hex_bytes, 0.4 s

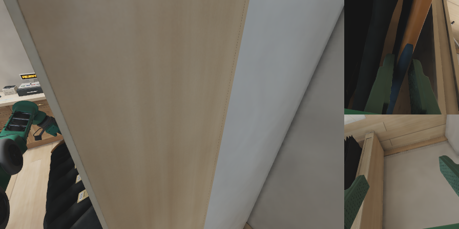R 312 494 -188, 32 93 20, -54 0 84, 104. L -568 517 686, 39 85 36, -64 -3 76, 21. Base. Head 57 29. Camera 1795, 0 48 88, 100 0 0

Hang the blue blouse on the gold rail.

800800800800800800007800800800800800800B9C800800800800800
